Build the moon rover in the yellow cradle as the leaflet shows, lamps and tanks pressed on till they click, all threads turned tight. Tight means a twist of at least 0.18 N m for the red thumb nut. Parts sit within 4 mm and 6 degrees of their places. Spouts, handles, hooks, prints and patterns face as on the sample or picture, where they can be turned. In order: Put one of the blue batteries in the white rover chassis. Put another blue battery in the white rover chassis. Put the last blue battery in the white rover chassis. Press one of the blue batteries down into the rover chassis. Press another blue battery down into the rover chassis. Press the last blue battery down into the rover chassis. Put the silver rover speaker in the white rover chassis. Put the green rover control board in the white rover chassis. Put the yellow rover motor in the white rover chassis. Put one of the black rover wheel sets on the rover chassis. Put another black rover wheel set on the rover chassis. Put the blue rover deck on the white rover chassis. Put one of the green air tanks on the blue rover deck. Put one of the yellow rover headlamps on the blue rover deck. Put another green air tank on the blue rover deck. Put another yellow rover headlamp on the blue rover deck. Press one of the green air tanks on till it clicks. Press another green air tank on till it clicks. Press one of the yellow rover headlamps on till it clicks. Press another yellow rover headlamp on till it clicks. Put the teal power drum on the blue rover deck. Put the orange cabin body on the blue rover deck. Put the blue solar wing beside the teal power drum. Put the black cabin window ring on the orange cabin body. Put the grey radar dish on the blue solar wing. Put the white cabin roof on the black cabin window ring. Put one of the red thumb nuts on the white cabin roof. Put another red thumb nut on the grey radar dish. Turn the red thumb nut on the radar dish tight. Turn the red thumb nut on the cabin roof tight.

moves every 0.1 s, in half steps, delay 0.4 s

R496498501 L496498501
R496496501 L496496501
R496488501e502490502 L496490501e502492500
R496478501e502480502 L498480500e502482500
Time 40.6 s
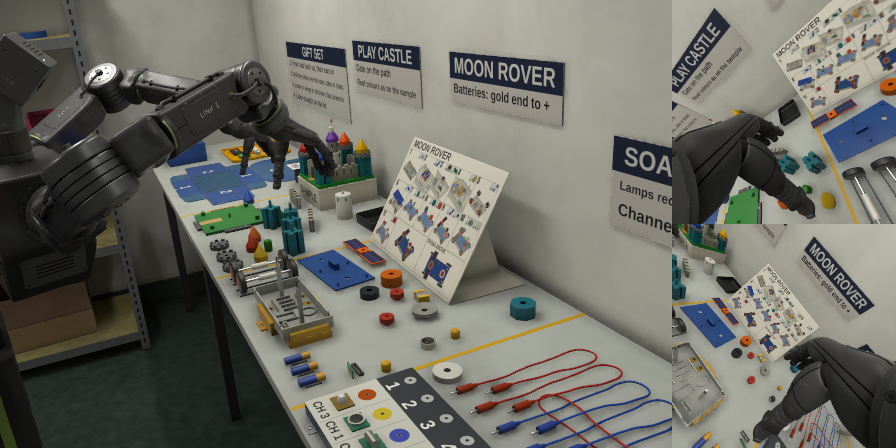C520 R475581523500600500579500561080t513490603i518589604m503590605r489590602l476588586e413555449 L442601624500600500421500439080t513510603i518411604m503410605r489410602l476412586e354549641

R496468501e502468502 L498468500e502470500
R496458499e502458502 L498456500e502460500
R498446498e500448502 L496446501e502450500
R498436500e501442504 L496436501e500444498
R496434501e501442504 L496436501e500444498
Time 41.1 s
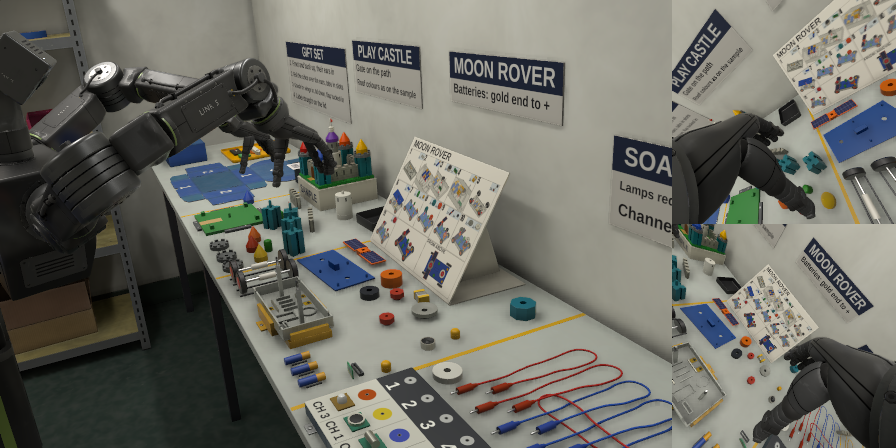C520 R475579523499600500579500561080t513490603i518589604m503590605r489590602l476588586e413552449 L442599624500600500421500439080t513510603i518411604m503410605r489410602l476412586e354546641

R496440501e502444502 L496440501e502448498
R496442501e502444502 L496442501e502448500
R496442501e502444502 L498442500e502446500
R496442501e502444502 L498442500e502446500
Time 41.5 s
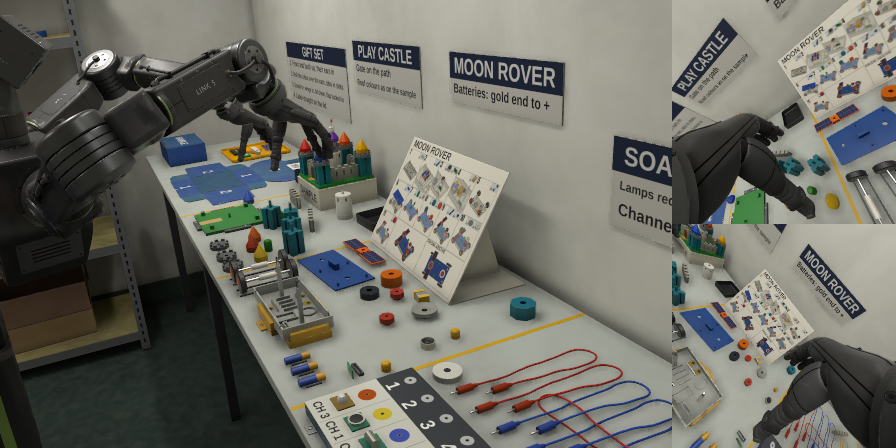C520 R475570523500600500579500561080t513490603i518589604m503590605r489590602l476588586e413543449 L442590624500600500421500439080t513510603i518411604m503410605r489410602l476412586e354537641

R496444501e502446500 L496446499e502446500
R496444501e502444502 L496446499e502446500
R496442501e502444502 L496444501e502446500
R496440501e500442502 L496440501e502446500
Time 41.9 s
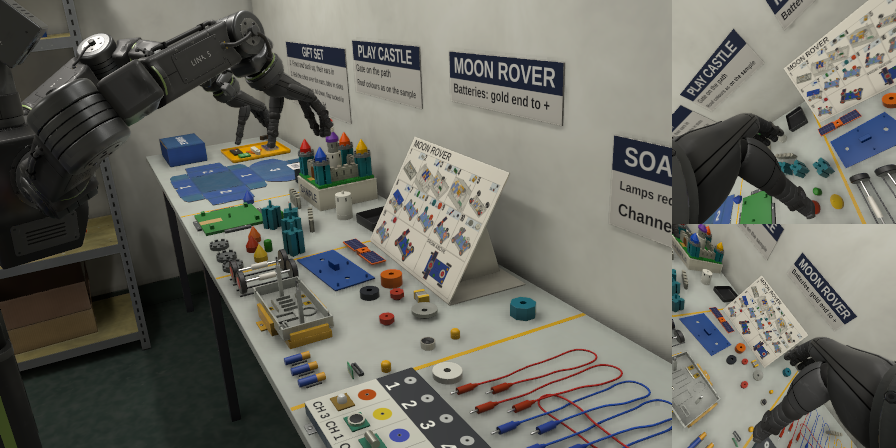C520 R475560523499600500579500561080t513490603i518589604m503590605r489590602l476588586e413534450 L442580624500600500421500439080t513510603i518411604m503410605r489410602l476412586e354528641

R496444499e500444502 L496442501e502446500
R496444499e500444502 L496442501e502446500
R496446501e502446500 L496446501e502448500
R496444501e502446502 L498446500e502446500
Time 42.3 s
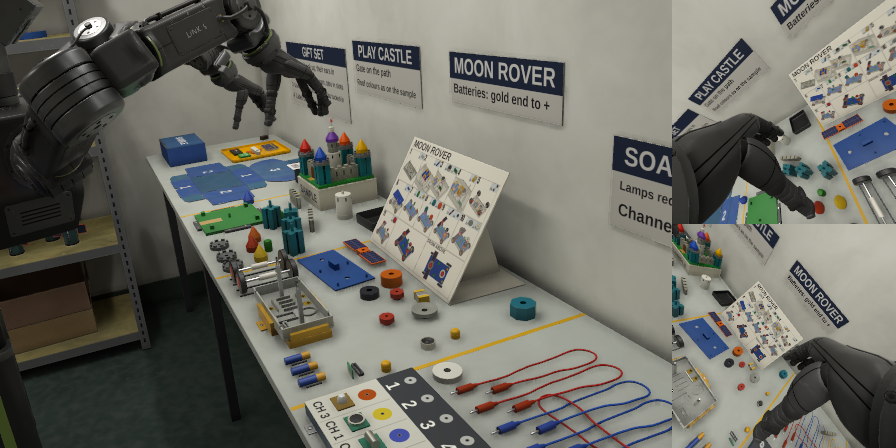C520 R475551523499600500579500561080t513490603i518589604m503590605r489590602l476588586e413525450 L442571623500600500421500439080t513510603i518411604m503410605r489410602l476412586e354519641

R496444501e502446502 L498446500e502446500
R496444501e502444502 L496444501e502446498
R496444501e502446502 L496444501e502448500
R496444501e502446502 L496444501e502448500
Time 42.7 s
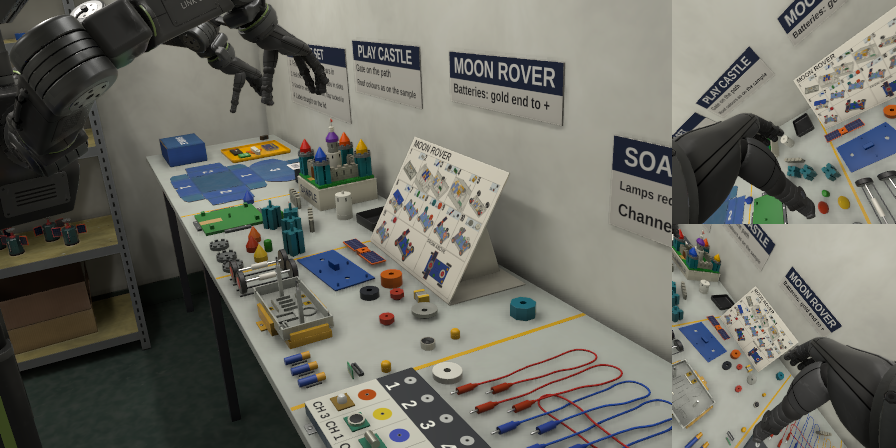C520 R475542523500600500579500561080t513490603i518589604m503590605r489590602l476588586e413516449 L442562624500600500421500439080t513510603i518411604m503410605r489410602l476412586e354510641

R496444501e502446502 L496444501e502448500
R496446501e502446502 L496446501e502448500
R496444499e502446502 L496446501e502448500
R496444499e502446502 L496446501e502448500
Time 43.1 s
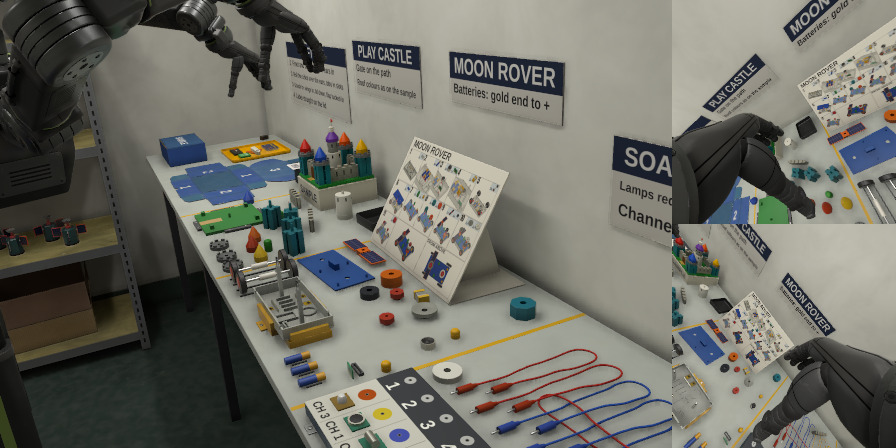C520 R475533523499600500579500561080t513490603i518589604m503590605r489590602l476588586e413507449 L442553624500600500421500439080t513510603i518411604m503410605r489410602l476412586e354500641

R496448499e502446500 L496448501e504448499
R496456501e502450500 L496456501e504450499
R496466501e502460500 L496466501e504460499
hold
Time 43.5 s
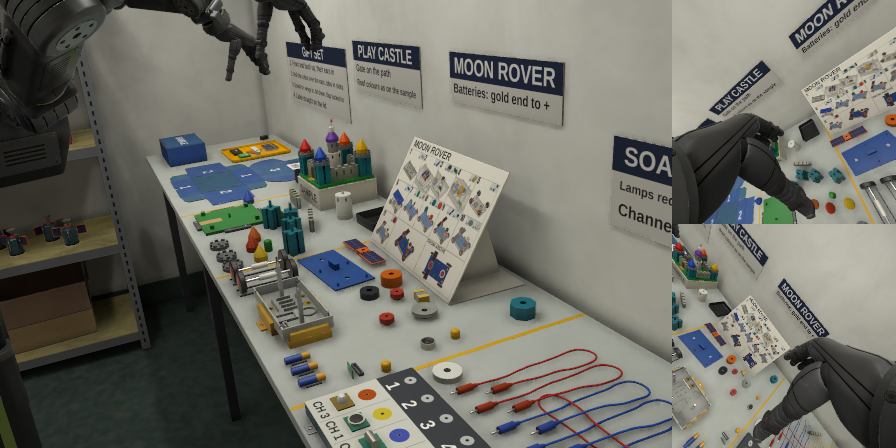C520 R475524523499600500579500561080t513490603i518589604m503590605r489590602l476588586e413498449 L442544624500600500421500439080t513510603i518411604m503410605r489410602l476412586e354491641

hold
R496494501
hold
hold
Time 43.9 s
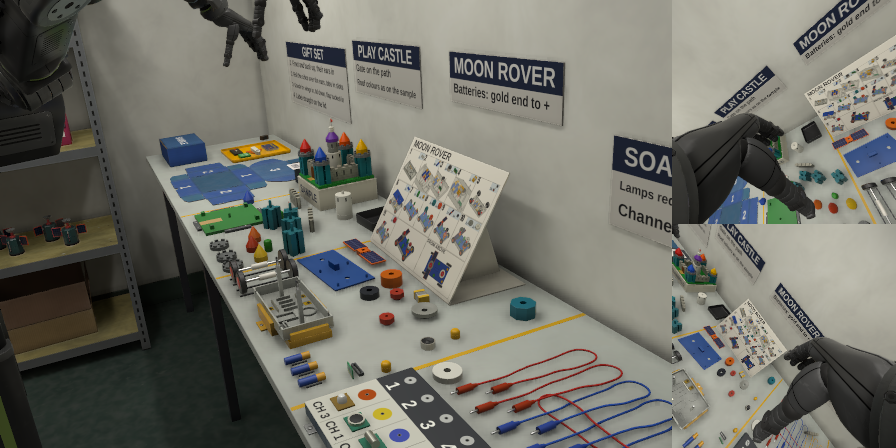C520 R475517523499600500579500561080t513490603i518589604m503590605r489590602l476588586e413491449 L442537624500600500421500439080t513510603i518411604m503410605r489410602l476412586e354484641

L496496499
hold
B501500499
B506496494
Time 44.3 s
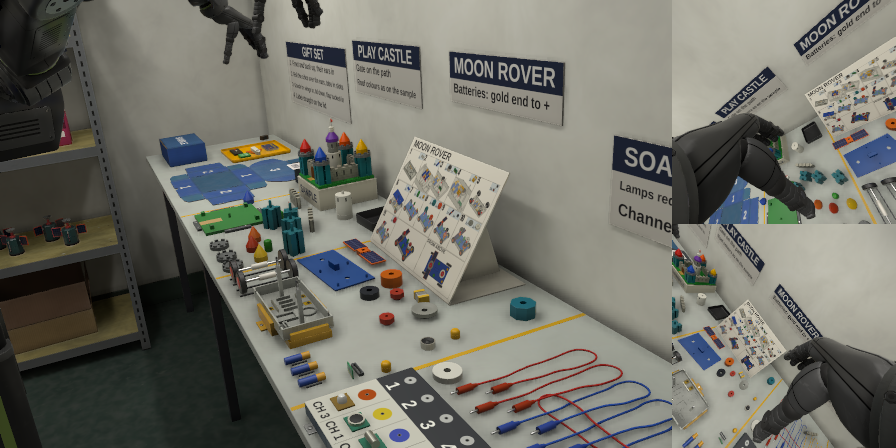C520 R475517523499600500579500561080t513490603i518589604m503590605r489590602l476588586e413490449 L442536624500600500421500439080t513510603i518411604m503410605r489410602l476412586e354484641

B516488485
B527480476
B536473467
B542468460
B546465457
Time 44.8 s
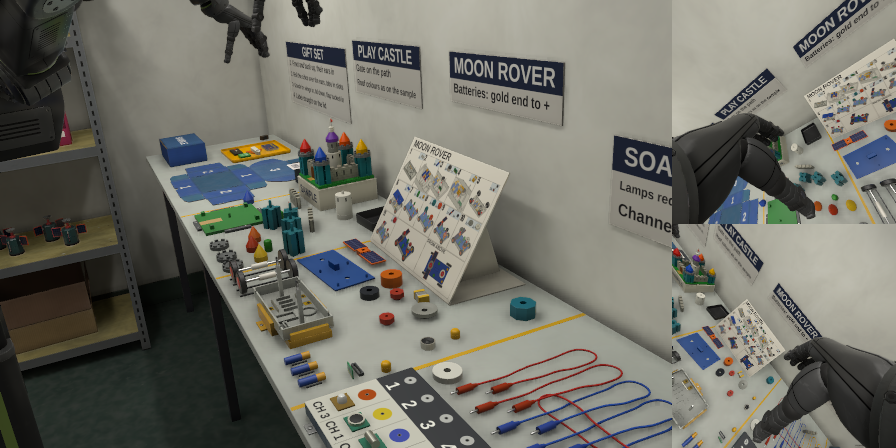C520 R476515520500600500580500560080t513490603i518589604m503590605r489590602l476588586e415490448 L446536622500600500420500440080t513510603i518411604m503410605r489410602l476412586e360484640

B547464456
B544466458
B538470463
B531477471
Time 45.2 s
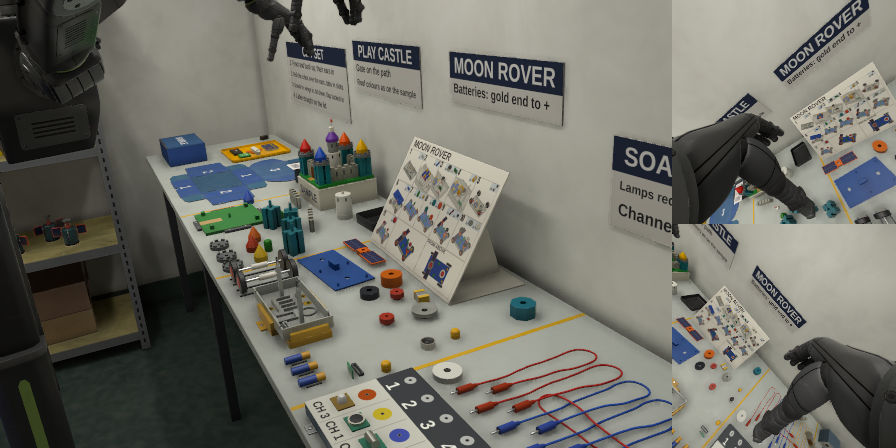C520 R498517503499600500587501550080t513490603i518589604m503590605r489590602l476588586e427490438 L479537607499600500413499450080t513510603i518411604m503410605r489410602l476412586e394484636

B522484480
L489496508 B511492490
hold
hold
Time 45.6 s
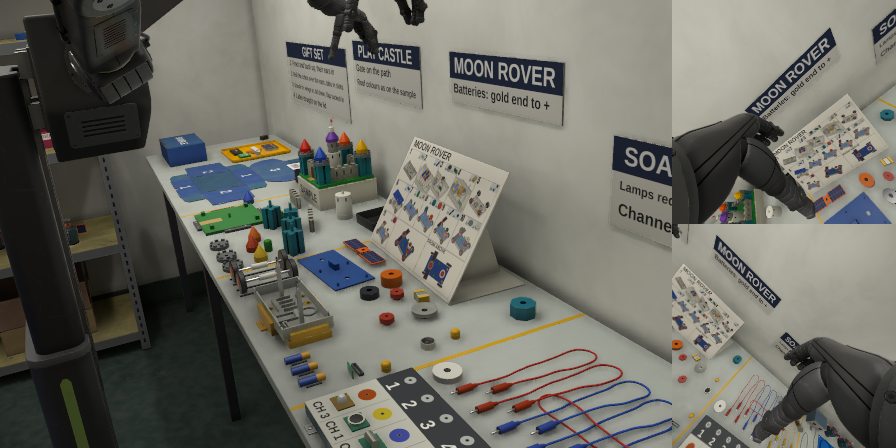C520 R515517483499600501592500540080t513490603i518589604m503590605r489590602l476588586e436491427 L508536588499600500408500460080t513510603i518411604m503410605r489410602l476412586e426484628

hold
hold
hold
hold
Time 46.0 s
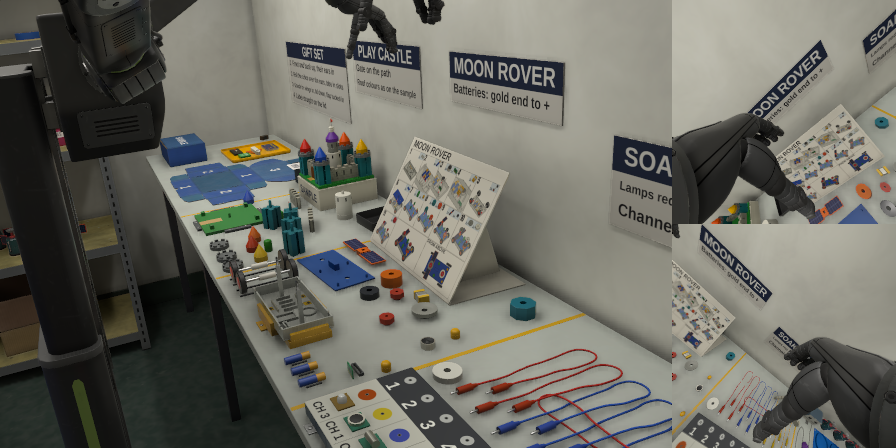C520 R516516481500600500592500538080t513490603i518589604m503590605r489590602l476588586e437490425 L511536586500600500408500462080t513510603i518411604m503410605r489410602l476412586e430484627

hold
hold
hold
hold
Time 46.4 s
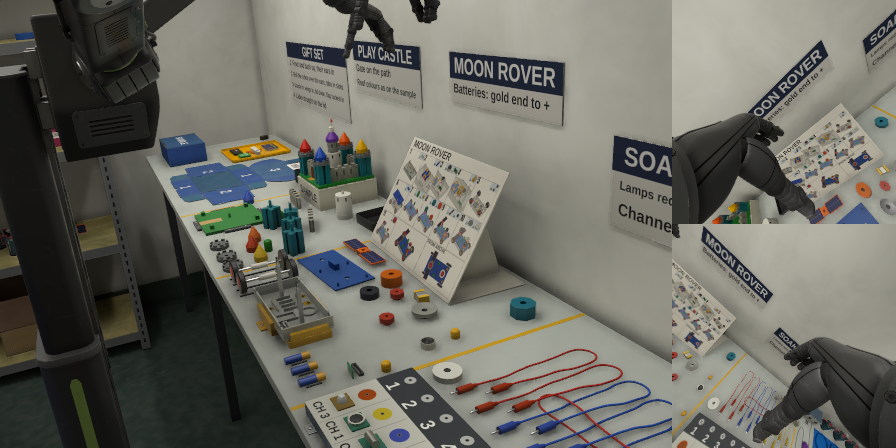C520 R517517480499600500592500538080t513490603i518589604m503590605r489590602l476588586e438490426 L512536586499600500408499462080t513510603i518411604m503410605r489410602l476412586e431484626

hold
hold
hold
Rm500498500
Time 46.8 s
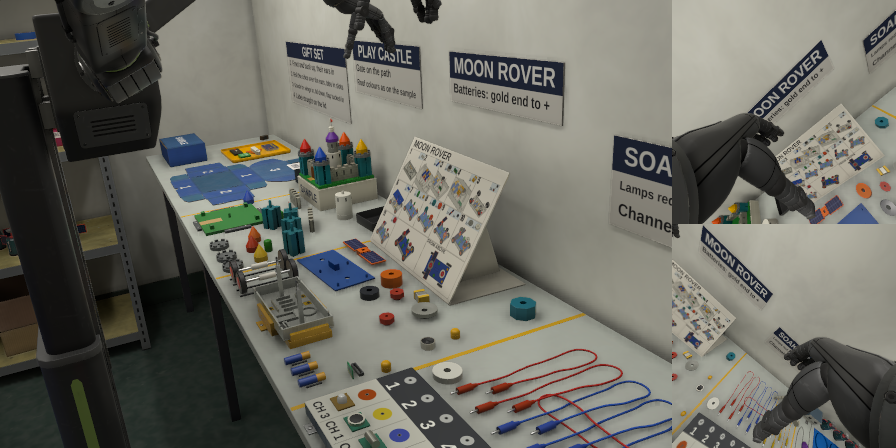C520 R516516481500600500592500538080t513490603i518589604m503590605r489590602l476588586e437490426 L511536586500600500408500462080t513510603i518411604m503410605r489410602l476412586e431484626

Ri498500500m500483498r500489501l500497502
Ri496500500m500460486r500467495l501480506
Ri496500500m501453466r501449473l505453495
Ri497500500m502467462r502457459l506449471
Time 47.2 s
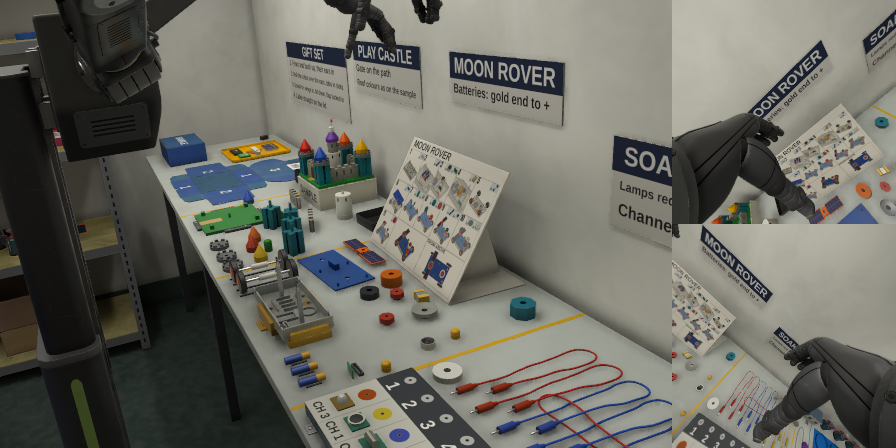C520 R516517480499600500592500538080t513490603i518589604m503589605r489590602l476588586e438490426 L512536586499600500408500462080t513510603i518411604m503410605r489410602l476412586e431484626

Rm502487472r502479460l504468461
Rm501497488r501495481l501491472
Rm500499496l500501487
Rr500500498
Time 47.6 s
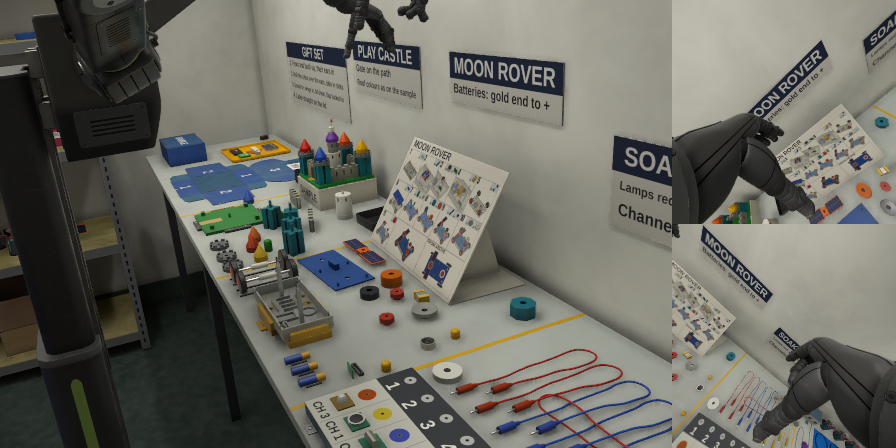C520 R516516481500600500592500538062t513490603i514589604m504540575r491538578l481541581e438490426 L511536586500600500408500462080t513510603i518411604m503410605r489410602l476412586e431484626

Rr500500497 L486510512
L471526524500502500500
Rl500500499 L453552543500504500500
L435572559
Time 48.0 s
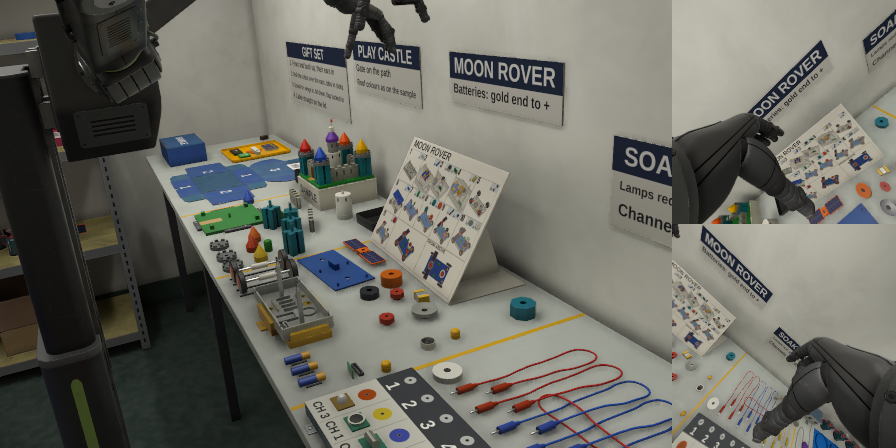C520 R516516480500600500592500538060t513489603i513589604m505536563r492533558l482533551e438490426 L511536586500600500408500462080t513510603i518411604m503410605r489410602l476412586e431484626

L423586571500504500500e450528576
L418594576500506500500e444534576
L416596576500506500500e440540575
L415596574498506502500e437546573
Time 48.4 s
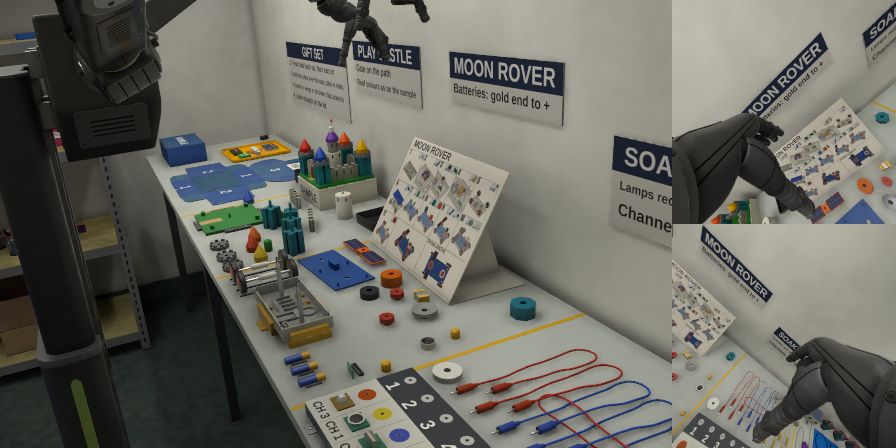C520 R516516480499600500592500538060t513489603i513589604m505536563r492533556l482533550e438490426 L506543592500600500407500463080t513510603i518411604m503410605r489410602l476412586e427486633

L415596574498506502500e433550570
L415598574500506502500
L415598574500506500500e424574565
L415596574500506500500e410590567
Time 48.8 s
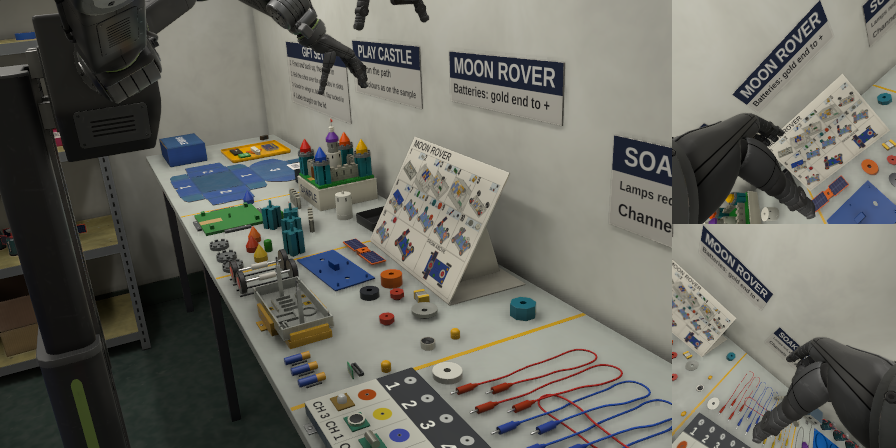C520 R516516481500600500592500538060t513489603i513589604m505536563r492533556l482533550e438491426 L493559605500600500406501466080t513510603i518411604m503410605r489410602l476412586e417492647

L416596576500506500500e401598560
L416596576500506500500e397596546
L416596576e394588535
L416596576500504500500e392576525
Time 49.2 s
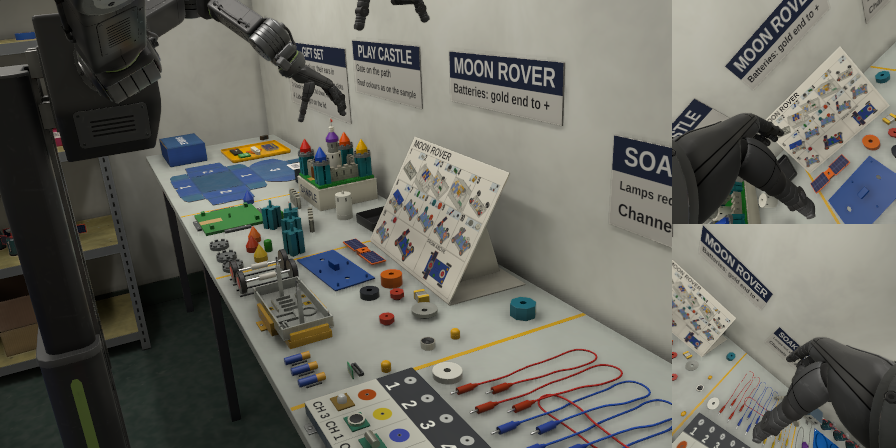C520 R516516480499600500592500538060t513489603i513589604m505536563r492533556l482533550e438491426 L479575617500600500405500469080t513510603i518411604m503410605r489410602l476412586e404504658

L416596576500506500500e393566513
L416598576
L418598576500506500500
L416596576500506500500
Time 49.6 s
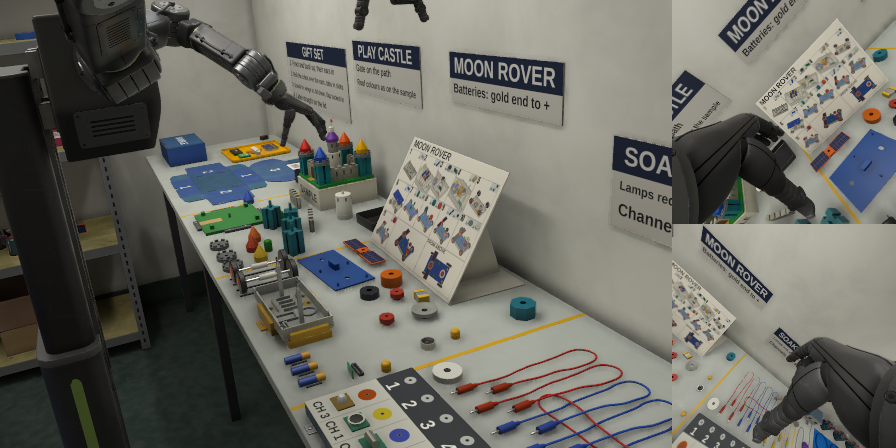C520 R516516481500600500592500538060t513489603i513589604m505536563r492533556l482533550e438491426 L466592630500600500404500472080t513510603i518411604m503410605r489410602l476412586e386519665

L417596574
L419596572502504500500
L432588562502504502500
L446574546500504502500
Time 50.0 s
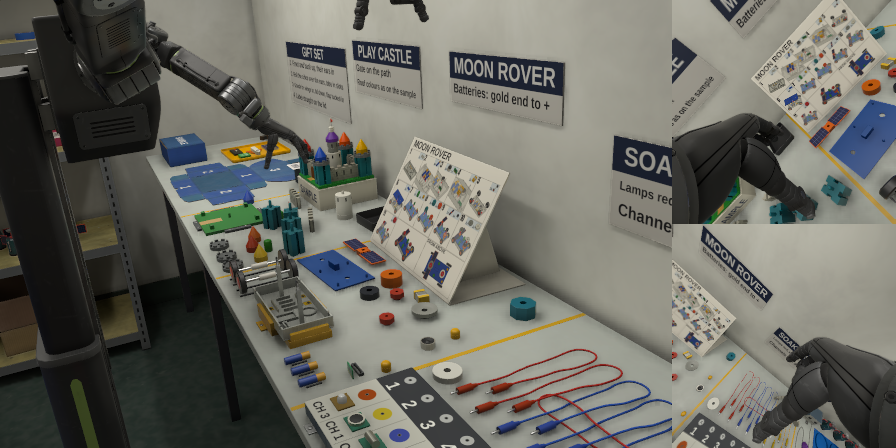C520 R516516481500600500592500538060t513489603i513589604m505536563r492533556l482533550e438491426 L453608643500600499403500476080t513510603i518411604m503410605r489410602l476412586e371527666

L467550527
L484526512
hold
hold
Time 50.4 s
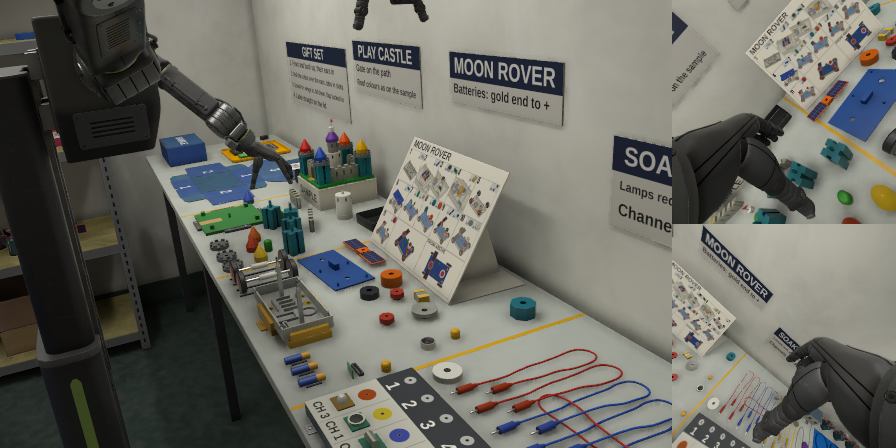C520 R516516481500600500592500538060t513489603i513589604m505536563r492533556l482533550e438491426 L441623654500600500402500478080t513510603i518411604m503410605r489410602l476412586e364530665

hold
hold
hold
L498498500
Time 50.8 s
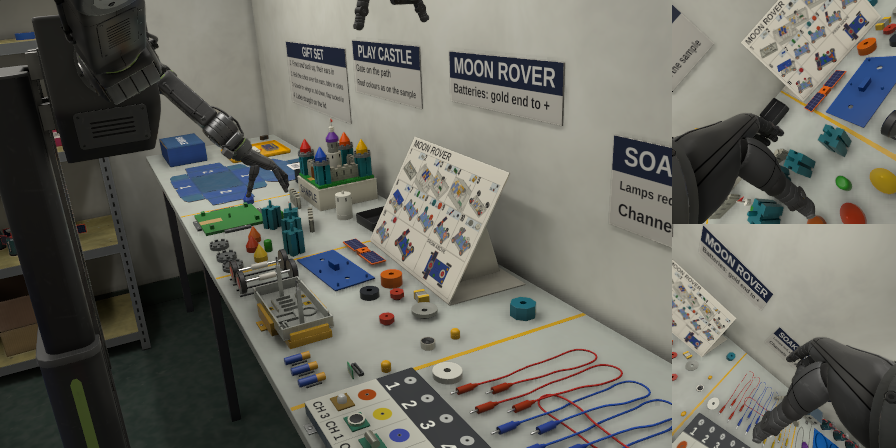C520 R516516481500600500592500538060t513489603i513589604m505536563r492533556l482533550e438491426 L440627656500600500402500479080t513510603i518411604m503410605r489410602l476412586e364531665

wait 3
R498500498
R502516500498500500500
R515552504494498503500e524520497
R527602508491498505500e546546496
R534656515489496508500e562578494
R529708520487492508500e566612493
R510748527489490506500e560644496
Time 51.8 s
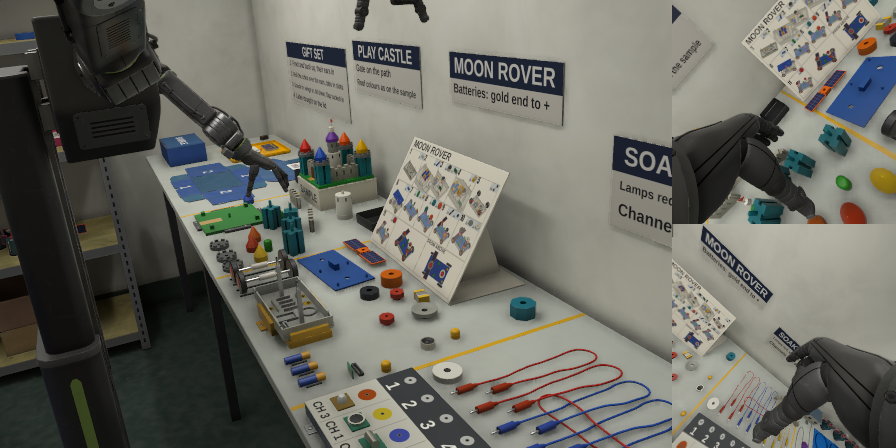C520 R516518481499600500592501538060t513489603i513589604m505536563r492533556l482533550e439492426 L440626656500600500402500479080t513510603i518411604m503410605r489410602l476412586e364531665

R481772535492490503500e537672493 Le500500498
R443780540498492500500e505690495
R407766543504494497500e467694496 L496498499
R378740539508498497500e425688496
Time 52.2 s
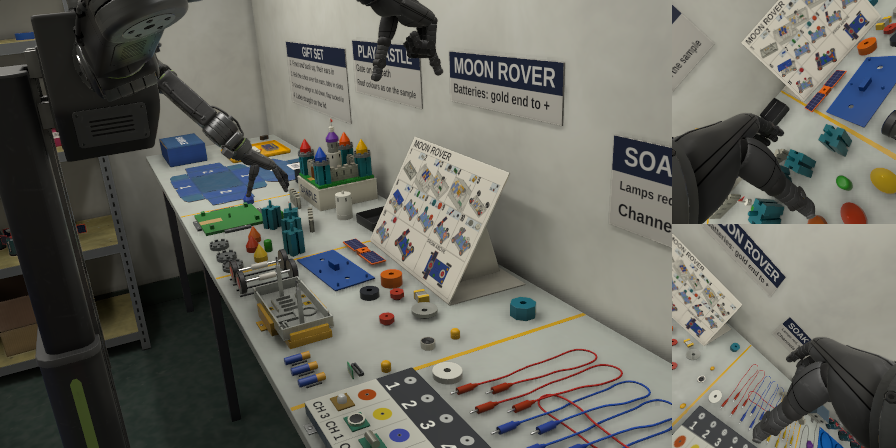C520 R522545483495600493591508541060t513489603i513589604m505536563r492533556l482533550e449508425 L440627656500600500402500479080t513510603i518411604m503410605r489410602l476412586e364531665

R361702531511502494500e393666501
R358658526513508492500
R367616516511510492500
R388580509509512493500
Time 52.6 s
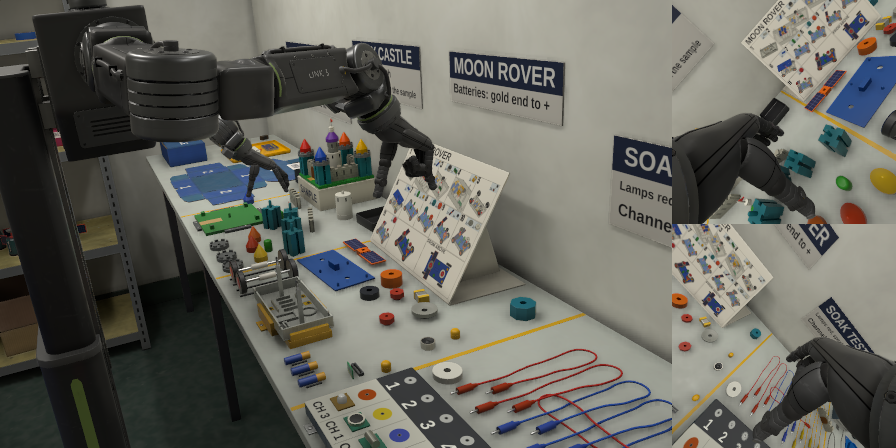C520 R513590490494599491589509545060t513489603i513589604m505536563r492533556l482533550e447539424 L440626656500600500402500479080t513510603i518411604m503410605r489410602l476412586e364531665

R416550503505510495500
R448528501503508495500
R474514500502504498500
hold
